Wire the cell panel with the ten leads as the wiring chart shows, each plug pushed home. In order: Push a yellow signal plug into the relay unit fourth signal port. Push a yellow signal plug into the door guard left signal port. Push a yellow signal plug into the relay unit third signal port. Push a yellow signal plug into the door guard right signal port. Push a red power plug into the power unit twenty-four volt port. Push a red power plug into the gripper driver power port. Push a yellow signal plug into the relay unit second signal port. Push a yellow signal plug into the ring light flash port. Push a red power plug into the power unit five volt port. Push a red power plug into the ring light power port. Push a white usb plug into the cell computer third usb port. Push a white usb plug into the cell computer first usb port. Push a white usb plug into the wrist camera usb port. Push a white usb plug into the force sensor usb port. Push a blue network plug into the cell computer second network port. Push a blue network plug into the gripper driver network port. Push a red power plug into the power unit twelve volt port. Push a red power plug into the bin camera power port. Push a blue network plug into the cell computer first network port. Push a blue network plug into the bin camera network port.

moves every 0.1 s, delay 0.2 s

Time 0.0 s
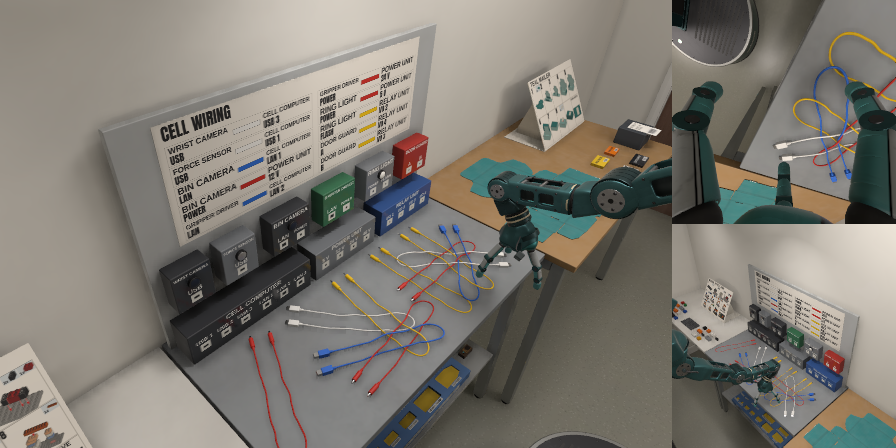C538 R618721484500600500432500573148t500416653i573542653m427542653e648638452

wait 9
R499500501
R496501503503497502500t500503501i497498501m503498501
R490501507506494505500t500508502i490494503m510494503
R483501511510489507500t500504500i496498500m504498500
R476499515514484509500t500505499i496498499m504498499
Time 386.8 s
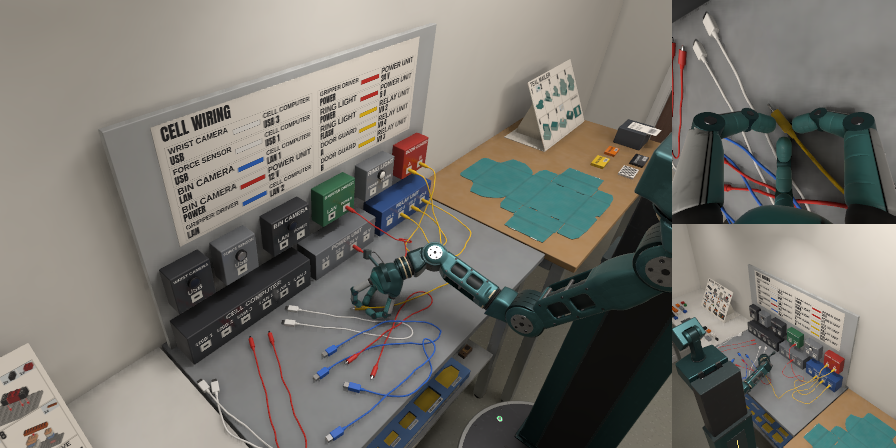C538 R519745468445583488581556519022t500481637i517510636m484510637e615714437

Rt500505500i496498500m504498500
Ri496498500
R500504500t500504500i496498500m504498500
Rt500504500i496498500m504498500
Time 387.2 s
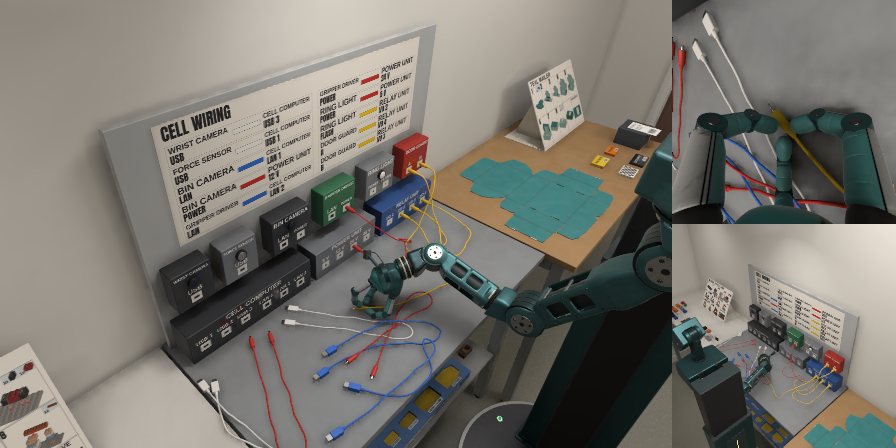C538 R519745468446583488581556519016t500484637i515508636m486508636e615714437

Rt500504500i496498500m504498500
Rt500504500i496498500m504498500
Rt500502498i496497497m505497497
Ri495497496m505497496
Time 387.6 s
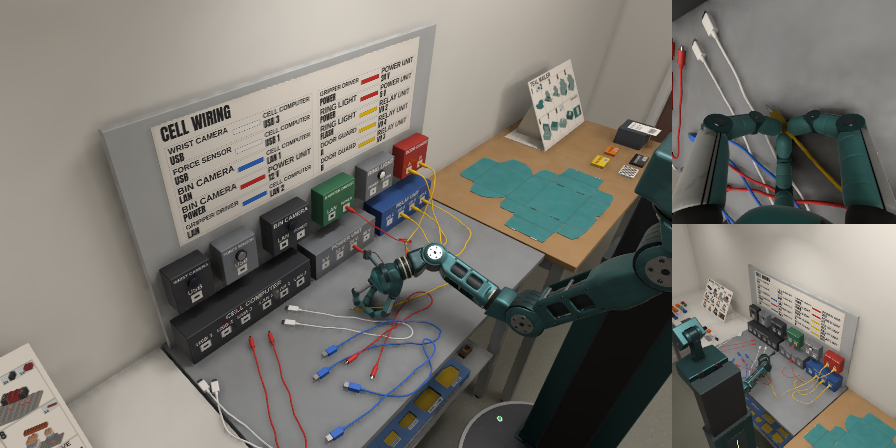C538 R519745469445583488581556519009t500488637i512507637m488507637e615714437

hold
Rt500502499i495497496m505497496
Ri494497496m506497496
R500502499t500502500i493496495m507496495
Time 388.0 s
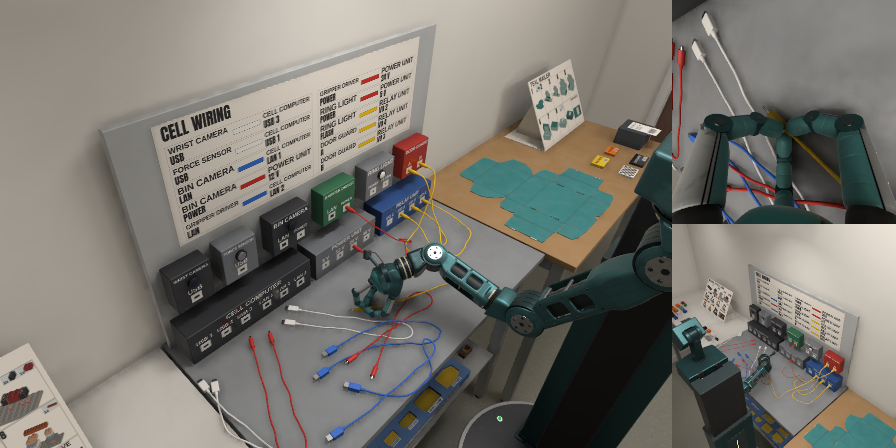C538 R519745469445583487581556519006t500490635i511506636m490506636e615714437

R500499499t500502500i492496494m508496494
R500494499t500502500i491495494
R500488500t500502500i491495493m509495493
R500484500t500503499i491495493m510495492
R500482500t500506497i491495493
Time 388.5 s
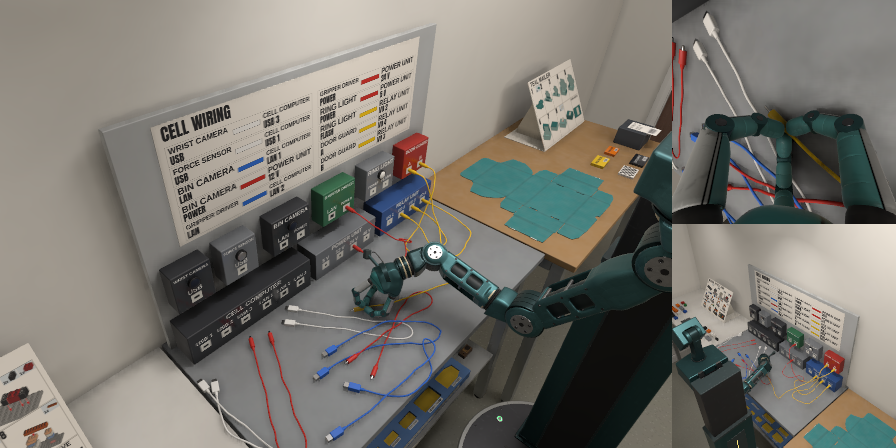C538 R519744468446583487581556519005t500491634i510506636m490506637e615714437

R500483500t500506496i490494492m511494492
R500490500t500507496i489494492
R500496500i489493491m512493491
Rt500505497i488493490
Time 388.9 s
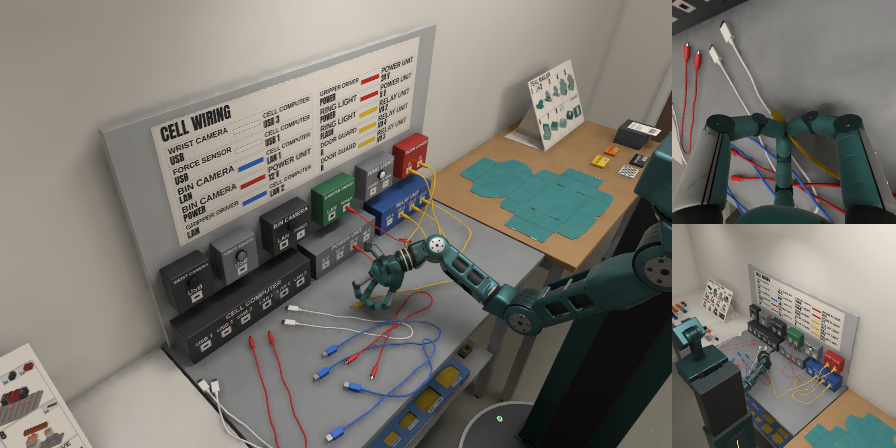C538 R519737468446583487581556519002t500493634i509505636m491505636e614713437

Rt500506497i487492490m513492490
Ri486492489m514492489
Rt500507496i485492488m515492488
Ri484491486m516491486
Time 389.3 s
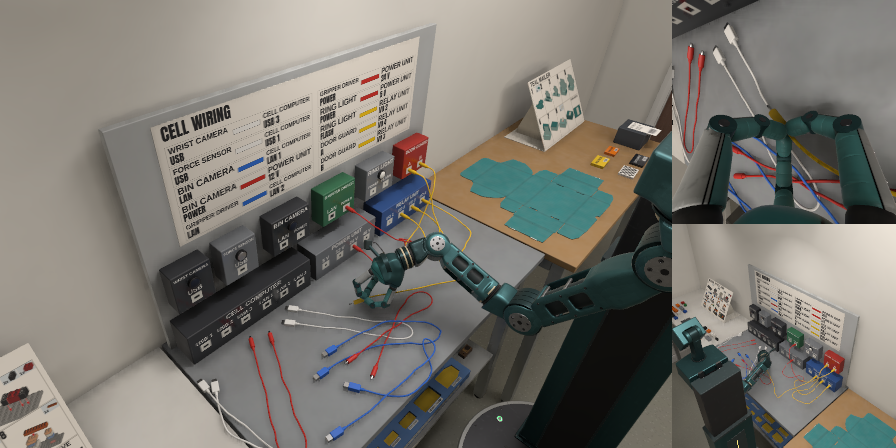C538 R519736468446583487581556519001t500494633i509505636m491505637e614713438

Rt500508495
R501499500t500508494i483490485m517490485
R505494499
R511488498500502501500
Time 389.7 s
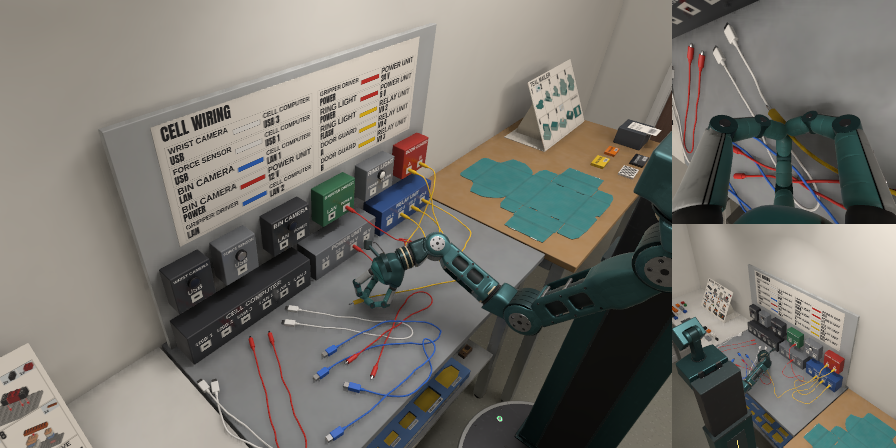C538 R519736468446583487581556519001t500495633i509505637m491505637e614713438

R520477497500505502500
R528467496500508502500
R536462500500510503500
R542462507500512504500
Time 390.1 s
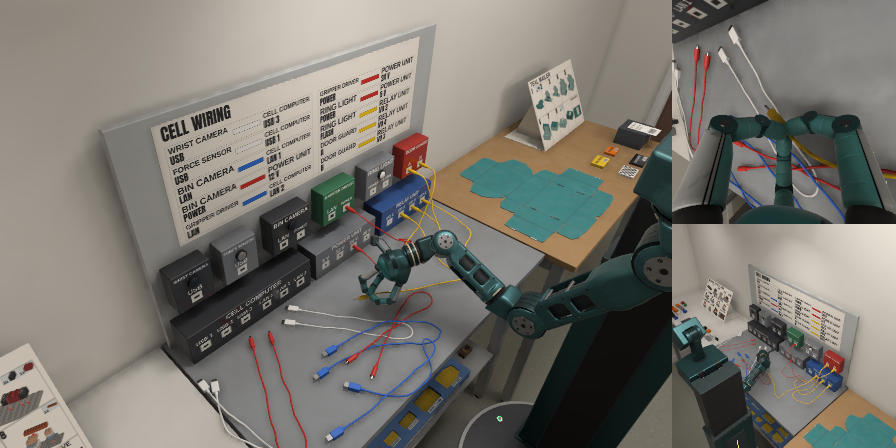C538 R524731468444582489580557516001t500495633i509505637m491505637e618715436

R545468518499514504500
R546475528499516504500
R545482535500517505500t500509494i483490484m518490484
R543486539501517505500
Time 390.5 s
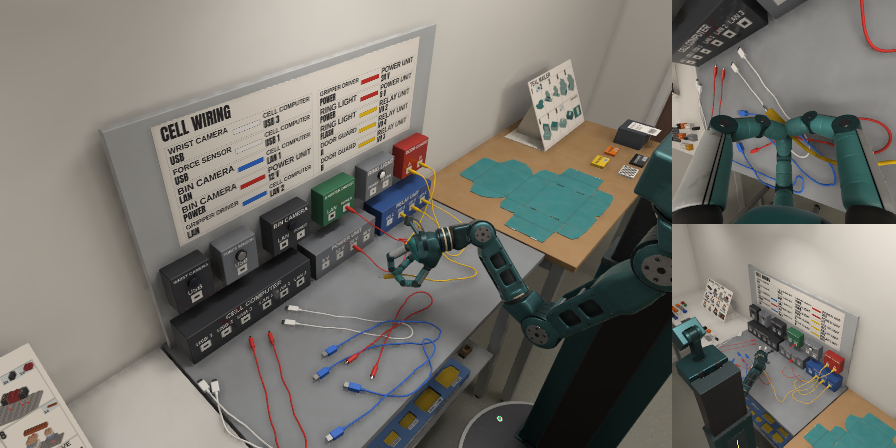C538 R541715472438579500579562501001t500495633i509505637m491505637e627720433

R543488541501518505500
R542489542502518505500
R538489544502518505500
R531489548502518505500
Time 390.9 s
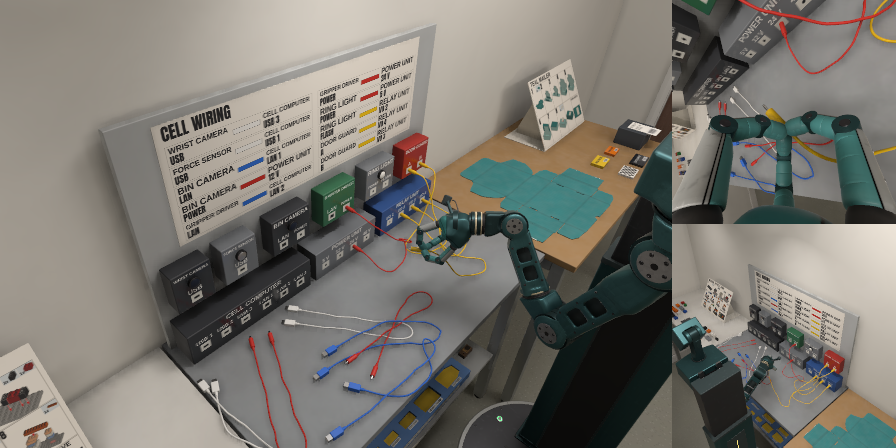C538 R560708489434573517571568482001t500495634i509505637m491505637e635722434

R516492553503518504500
R500495556503517504500
R484497555503515503500
R474499553503514503500
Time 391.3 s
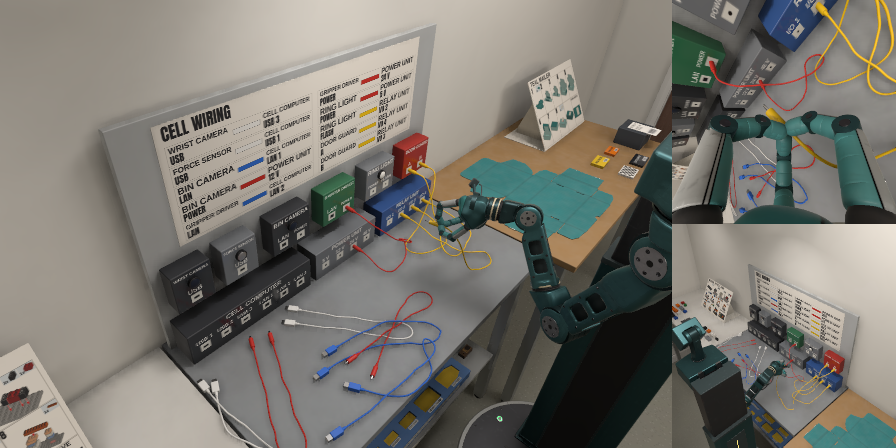C538 R573703511436568536559574466001t500495634i509505637m491505637e638721438

R469500551504513503500
R467500548504511502500
R470501540502508502500
R474502530501505501500
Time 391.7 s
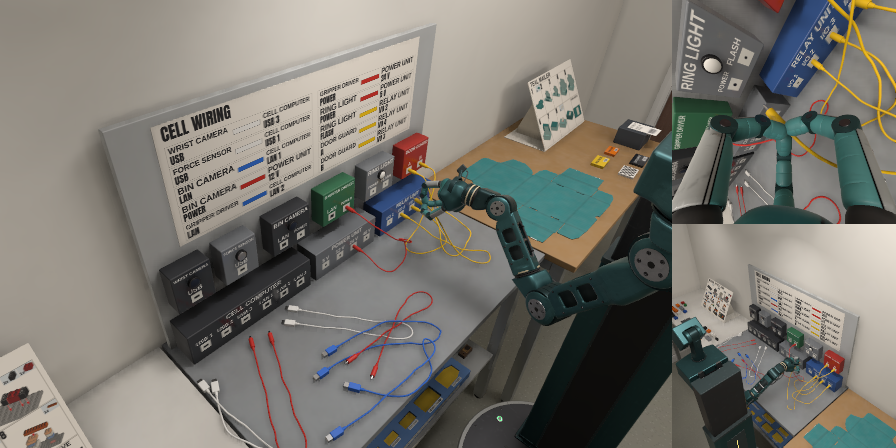C538 R563702535442563552547578458001t500495634i509505637m491505637e630714448

R481502520
R486501512
R492500506
R497500501501500500500
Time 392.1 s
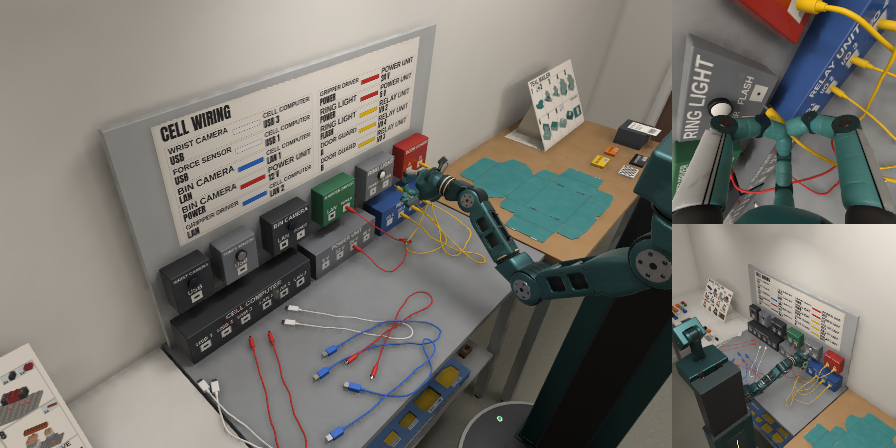C538 R552703549445561557542579455001t500495634i509505637m491505637e622706456

hold
hold
hold
hold
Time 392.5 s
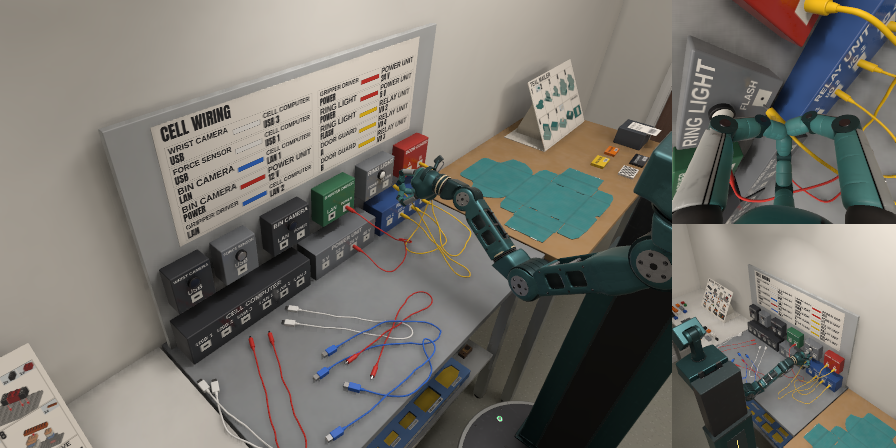C538 R551703551445561558542579456001t500495634i509505637m491505637e621705457

R499500501498499498500
R498500502496498496500
R497499504493497494500
R496500505491497492500
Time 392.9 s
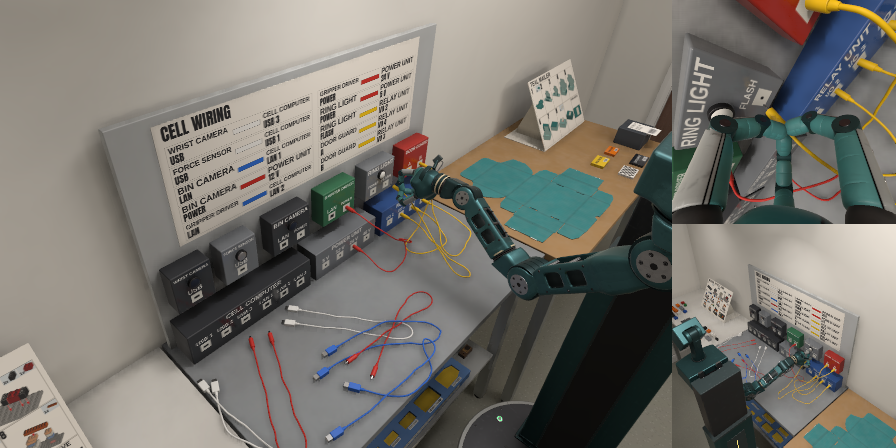C538 R550703551446563556544578455001t500495634i509505637m491505637e621705457

R496499505492497492500
R496499504494497493500
R497499504496499496500
R496500504
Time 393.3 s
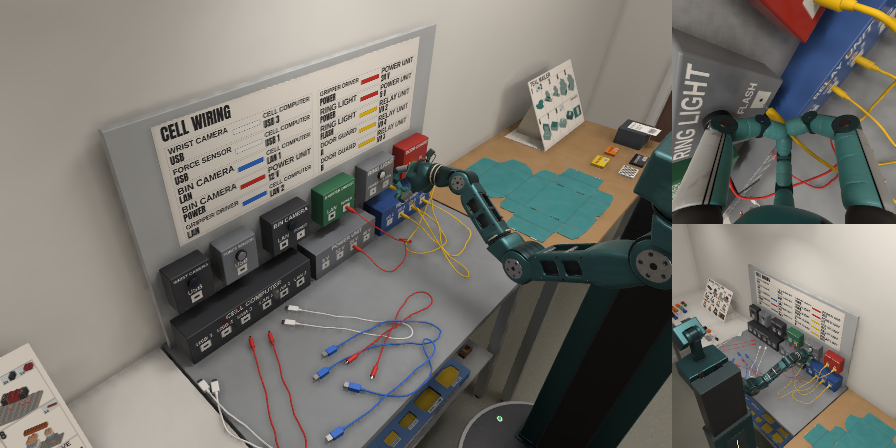C538 R548704552451574546555567449001t500495634i509505637m491505637e618697463

R496500503500500500500
R496500503
R495499504
R493499506
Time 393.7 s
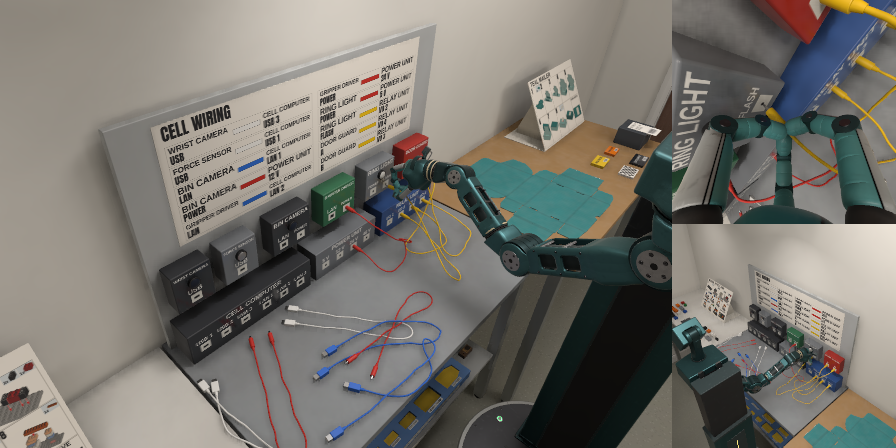C538 R547704554453577544556564448001t500495633i509505637m491505637e616693466

R492500508
R490500509
R488502510
R487502510
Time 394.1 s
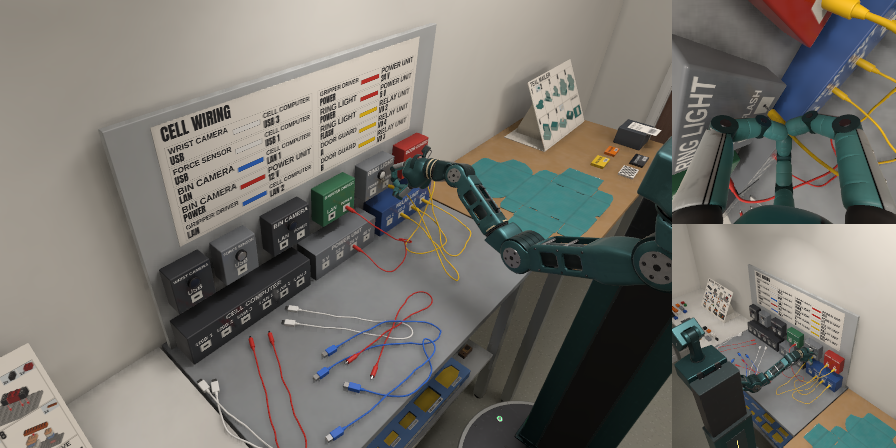C538 R547703555453577544557564448001t500496633i509505637m491505637e615691467

R487503510
hold
hold
hold
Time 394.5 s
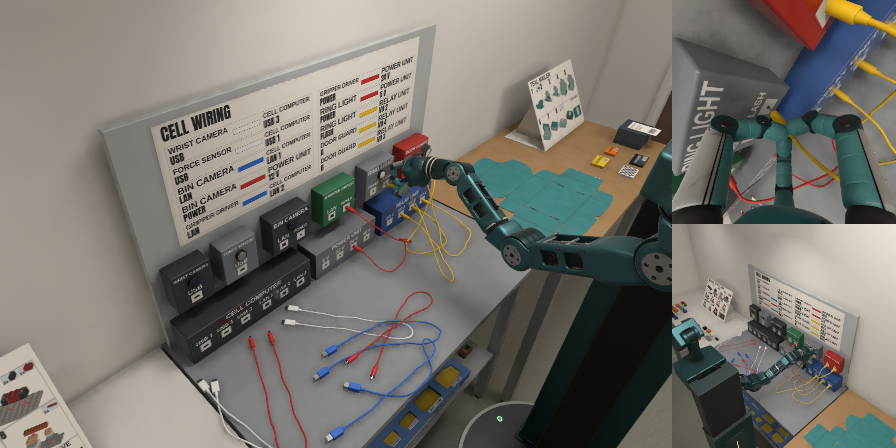C538 R547702555453577544556564448001t500496632i510506637m490506636e615690468

hold
hold
R491507506
R495507502
R501507496
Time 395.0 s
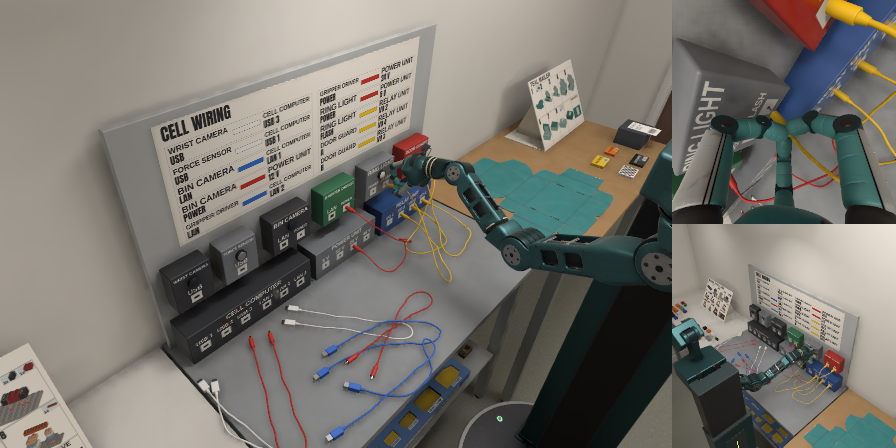C538 R547702555453577544556564448001t500496632i510506637m490506636e615690468

R506504492
R509502491
R509498492
R505499495
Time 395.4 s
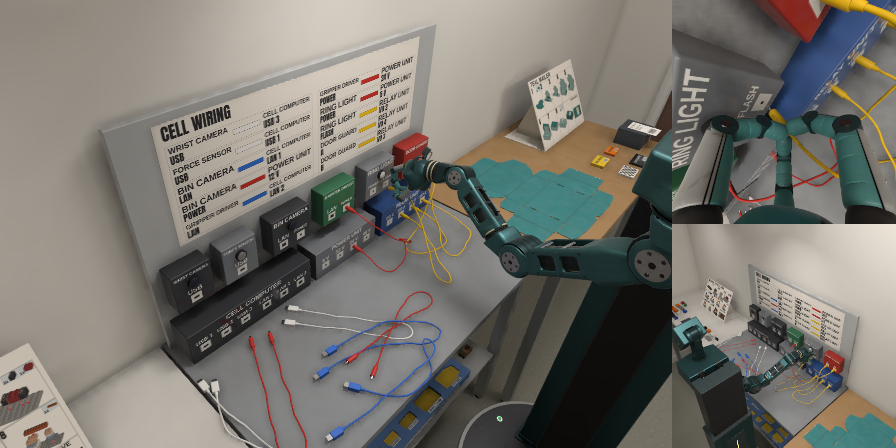C538 R548704553453577544556564448001t500496633i510506637m491505637e616694465

hold
hold
hold
hold
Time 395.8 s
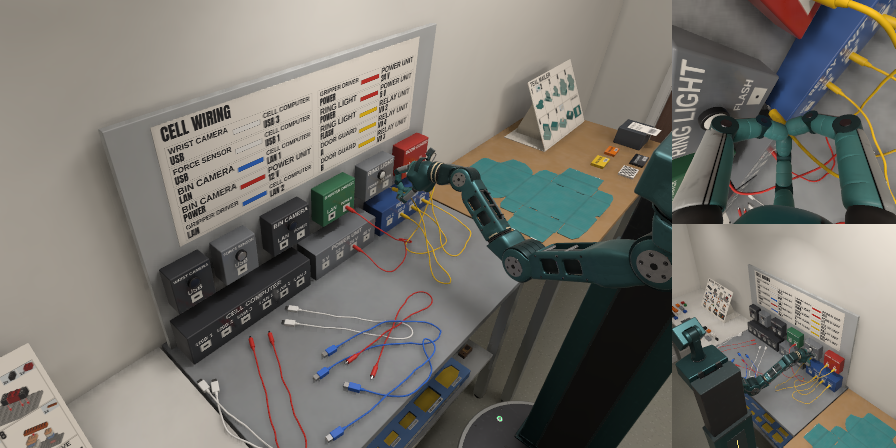C538 R550704551453577544556564448001t500496633i510506637m491505637e618696464

hold
hold
hold
R499500501502500502500
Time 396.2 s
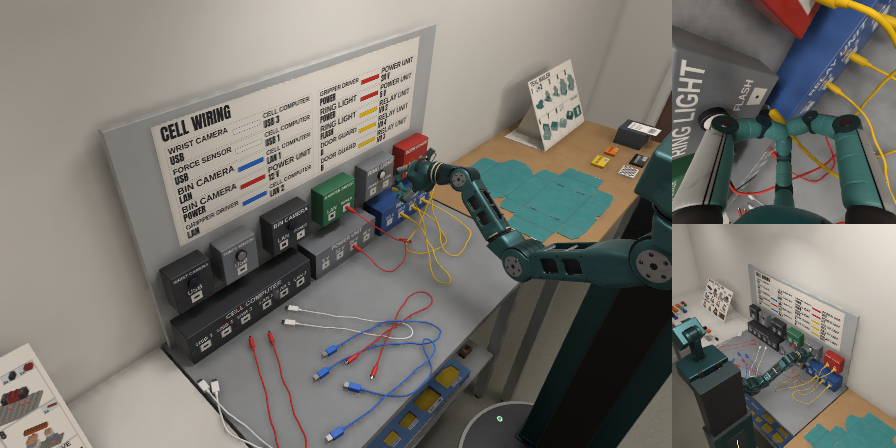C538 R550704551453576544556564448001t500496633i510506637m491505637e618696464

R499499502504501504500
R498499502505502505500
R497498503506502506500
R496500504504501504500
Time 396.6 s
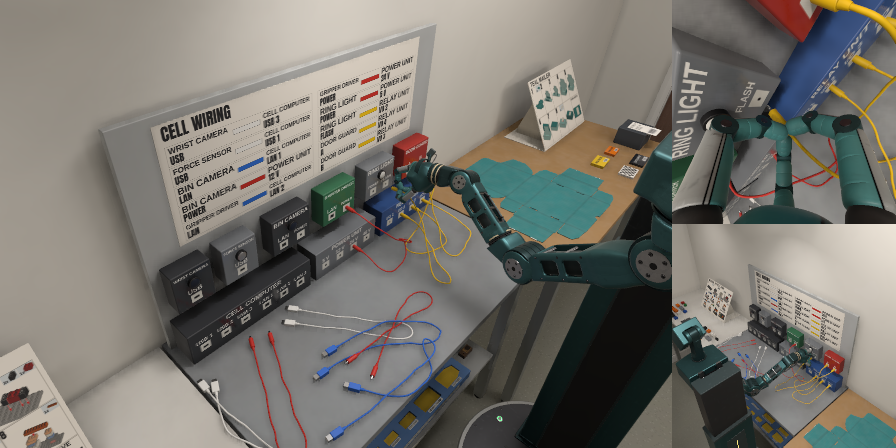C538 R549703552451573547553568450001t500496633i510506637m491505637e618697463

R495500505
R495499505501500501500
R496500504
R496500503
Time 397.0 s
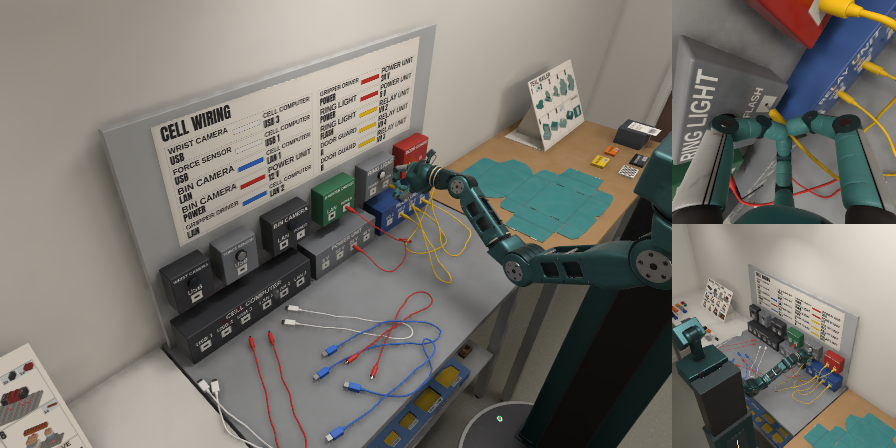C538 R547703554448568551549573453001t500496633i510506637m491505637e618698462

R496499503
R495499505
R494500506
R494500506
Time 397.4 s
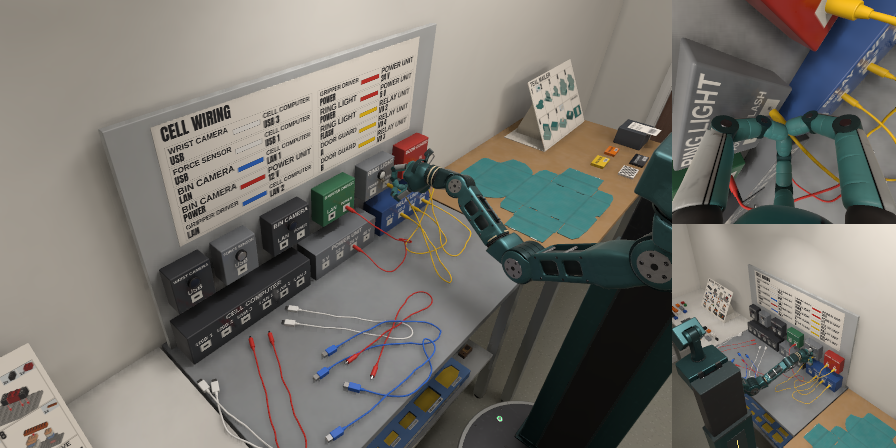C538 R546703555448568551549573453001t500496633i510506637m491505637e617697463

R493499506
hold
hold
hold
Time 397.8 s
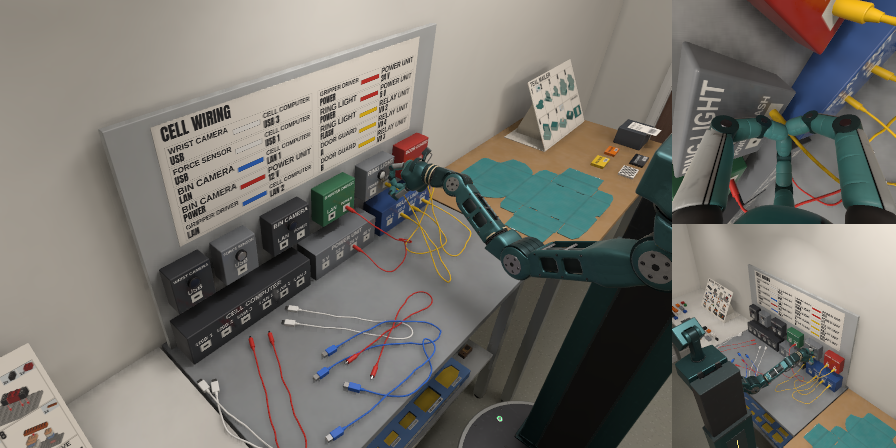C538 R545703557448568551549573453001t500496633i510506637m491505637e616695465

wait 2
R498499501t500506496i483490486m517490486
R500500499t500501499i490494491m510494491
R501500498t500490503i502501498m498501498
R502499496t500484504i508504499m492504499
R504495494i509505499m491505499
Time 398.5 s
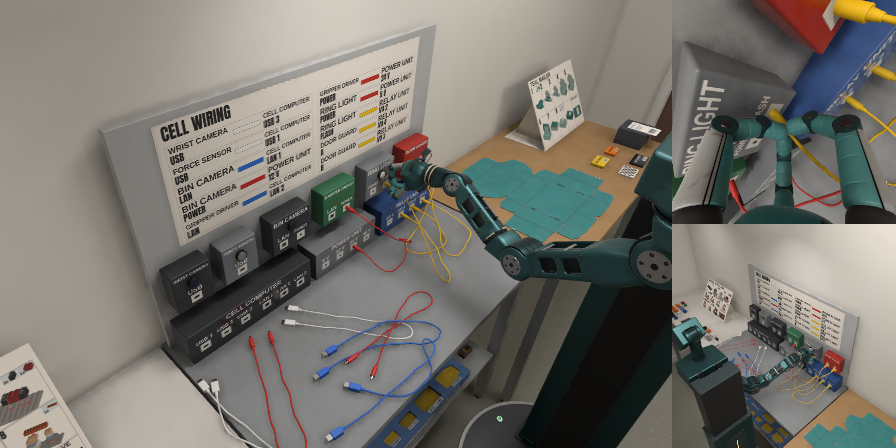C538 R545703557448568552549574453001t500496633i510506637m491505637e616695464

R507492493t500493501
R510490491i503502501m497502501
R512489488i500500501
R519488481
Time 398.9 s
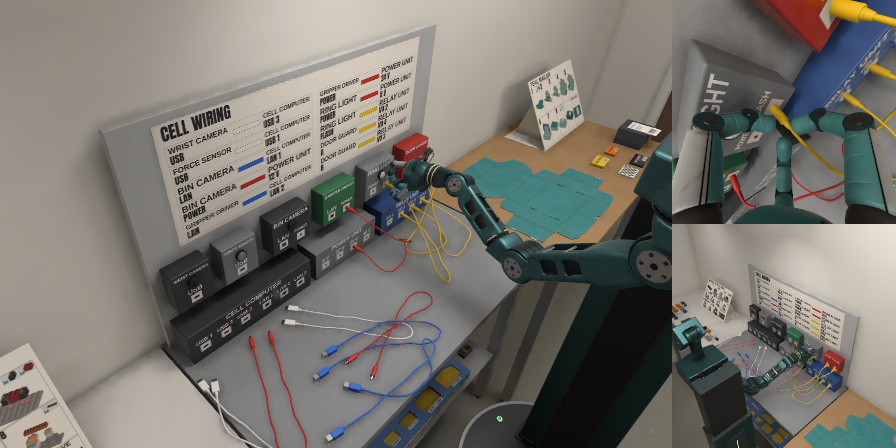C538 R546701554447568552549574453022t500480637i517510636m483510636e617697463

R526488474m501500500
R531493469
R532499468
R528503471
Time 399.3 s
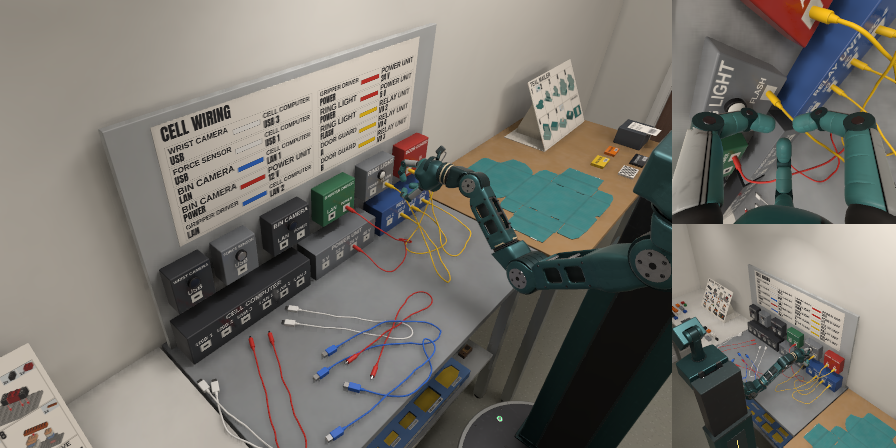C538 R554696547447567552549574453023t500480636i517510637m482510637e622703459

R524504475
R517503482
R510501490
R504500496
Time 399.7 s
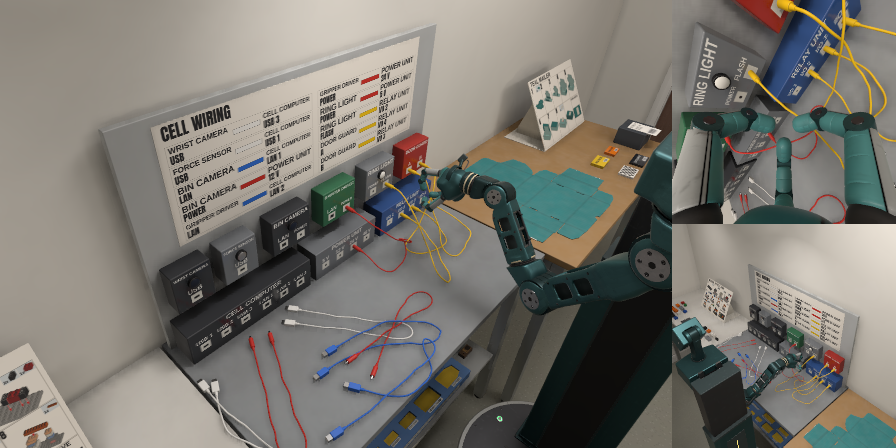C538 R567696534447567552548574453023t500480636i517510637m483510637e629712450

R501501499
hold
hold
B501500500
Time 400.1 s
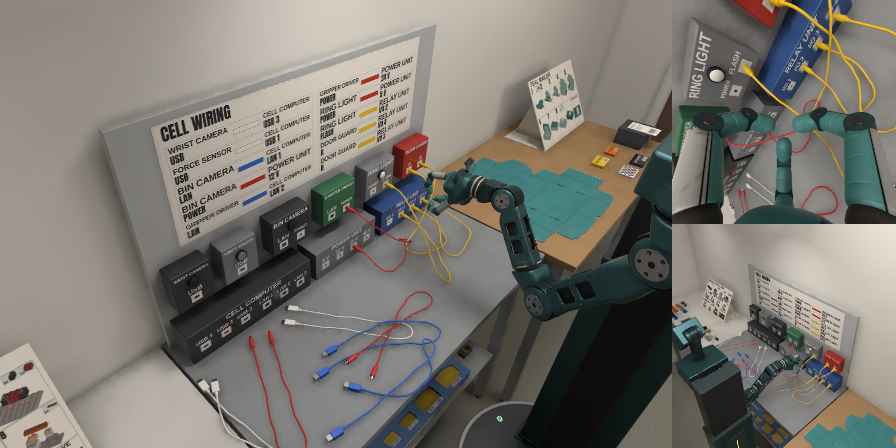C538 R570697532447568552549574453023t500480636i517510637m483510637e631714449

B508500500
B520500500
B534500500
B546500500
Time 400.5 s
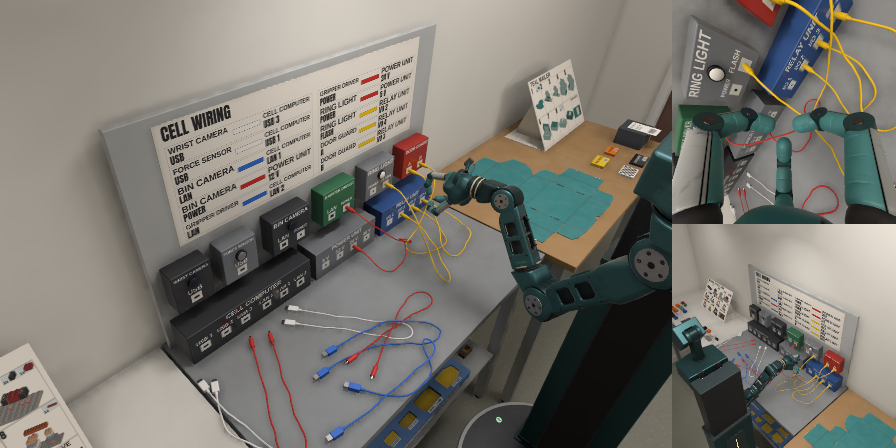C538 R569697530447568551549574453023t500480636i517510637m483510637e630714448

B554500500
B558500500
B559500500
B556500499
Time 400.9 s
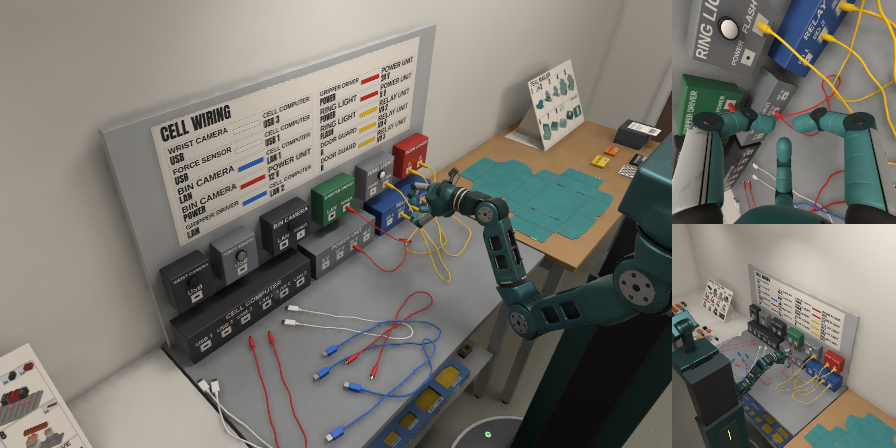C538 R554697515447568551549574453023t500480636i517510637m483510637e617714435

B548500499
B538500500
B525500500
R503500502 B511500500
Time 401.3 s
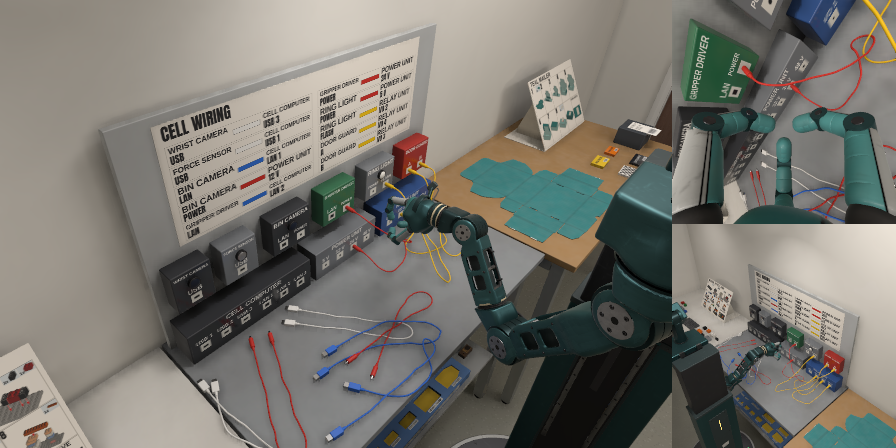C538 R537697498448568552549574453023t500480636i517510637m483510637e600714417

hold
hold
hold
hold
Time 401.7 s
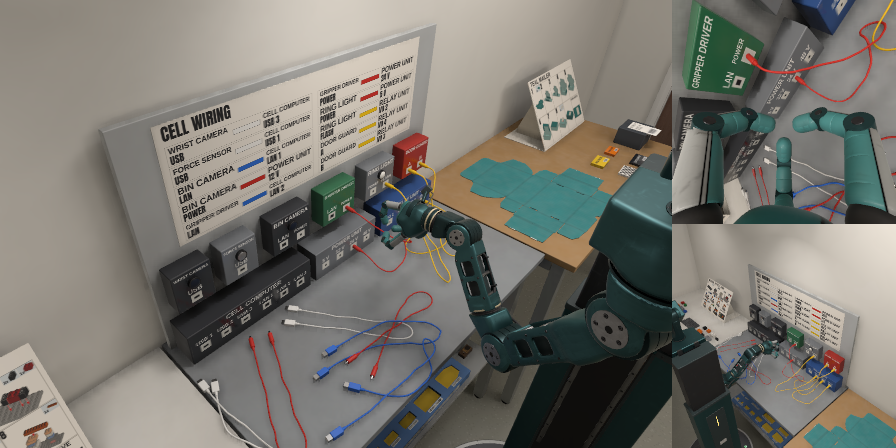C538 R535697495448568552549574453023t500480636i517510637m483510637e595714412

hold
hold
hold
hold
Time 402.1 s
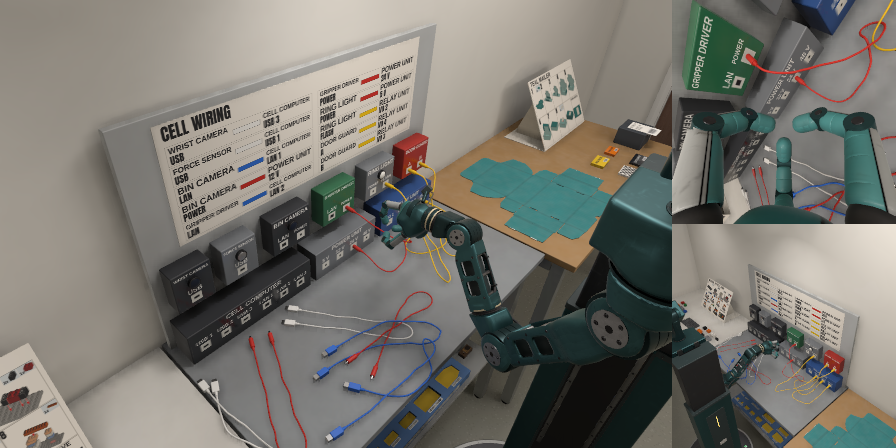C538 R535697495448568552549574453023t500480636i517510637m483510637e596714413

R500504500e500505500
R500513499e500513500
R500520500e500520499
R500523500e500522499
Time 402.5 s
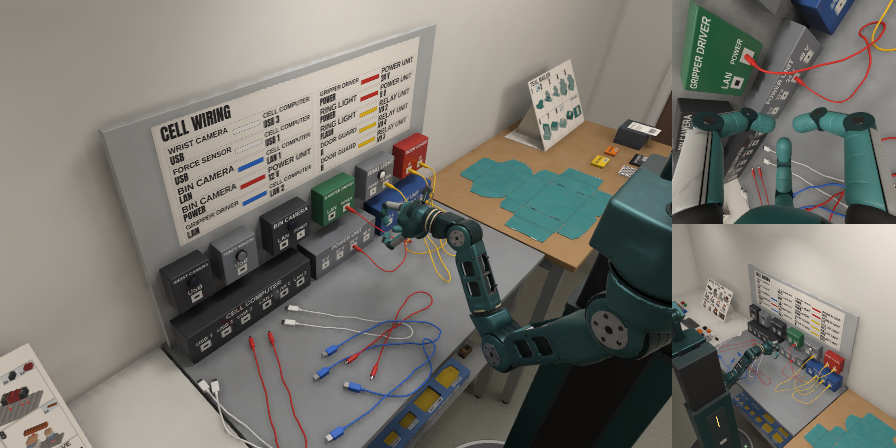C538 R535698496447568552549574453023t500480636i517510637m483510637e596715413

R500522500e500521500
R500517500e499519501
R500508500e499510502
hold
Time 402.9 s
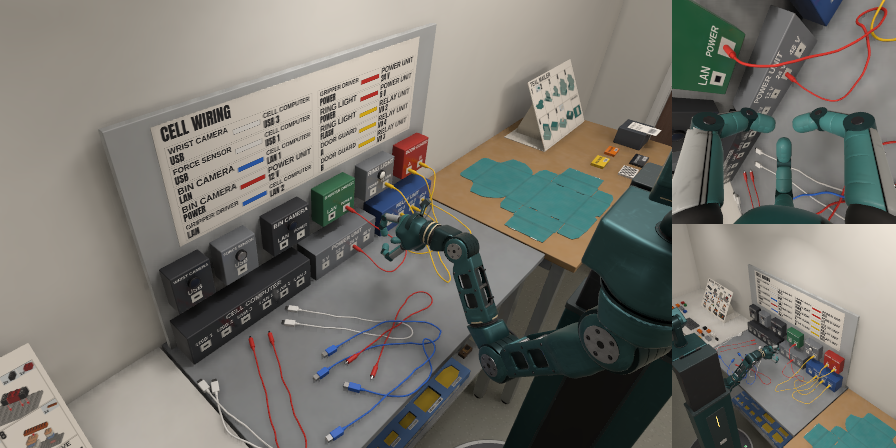C538 R535708496448568552549574453023t500480636i517510637m483510637e596724412

hold
hold
hold
R502500492501499499500
R506500483502498497500
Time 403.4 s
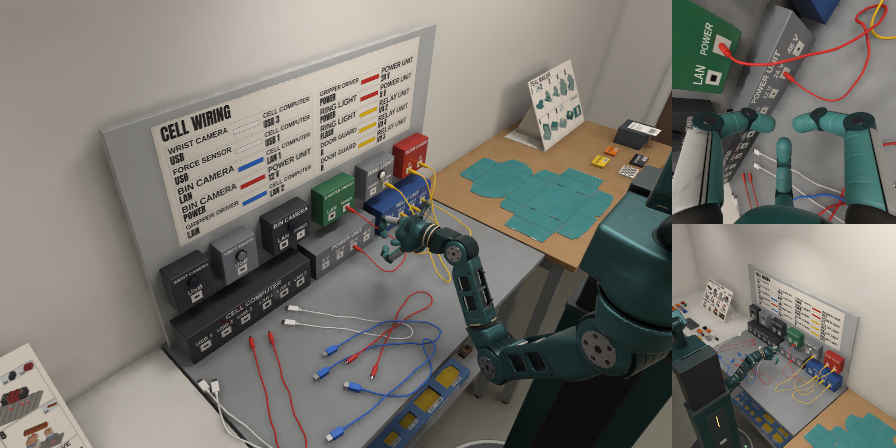C538 R535709496447568552549574453023t500480636i517510637m483510637e596726413

R509500470503496494500
R509500458505493491500
R502501448507490488500
R492502443508488485500
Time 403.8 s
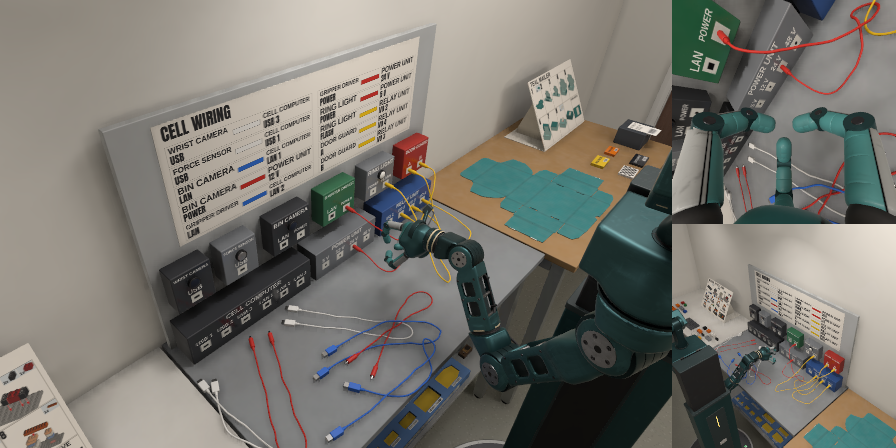C538 R537709488449569552554573457023t500480636i517510637m483510637e597729409

R478503445509486483500
R466504450510484481500
R458505454510483480500
R456504456509482480500i499499500
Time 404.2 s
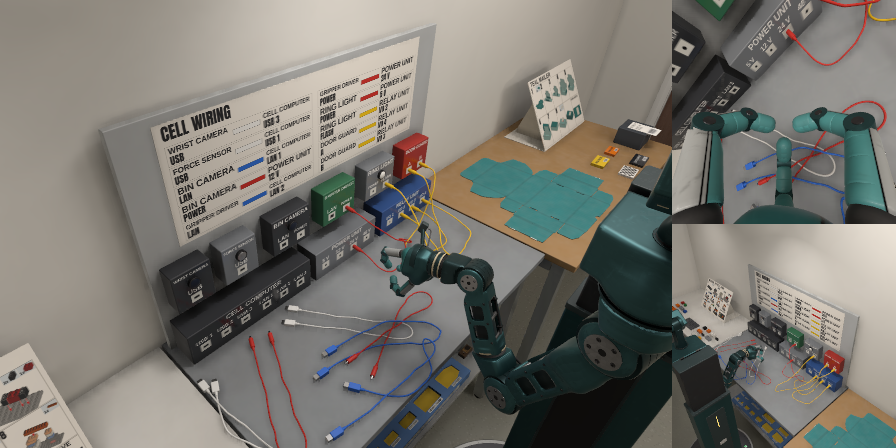C538 R535710465455572553573564477023t500480636i517510637m483510637e596733398

R456504457508481479500t500501500i499500500m501500500
R455503457508481479500
R455503457508481479500
R455504458507481479500
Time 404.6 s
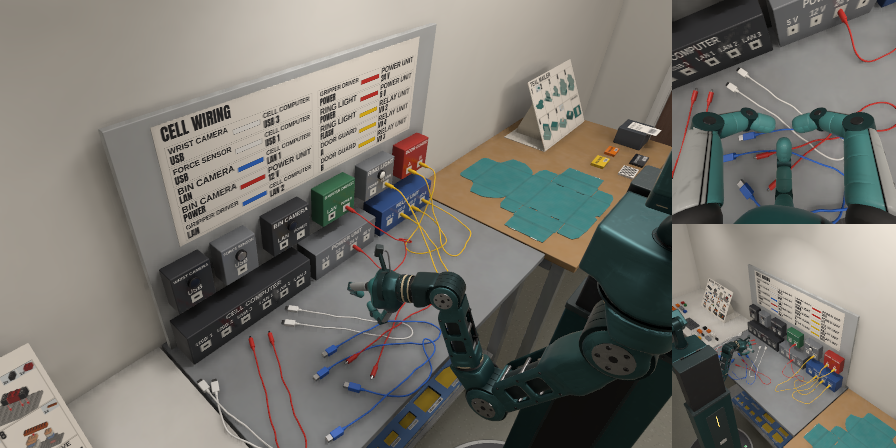C538 R517712445463576554592539508022t500480636i517510637m483510637e583730394

R452507464506481480500
R448510472505481480500
R446515487504482482500
R445519502503483484500
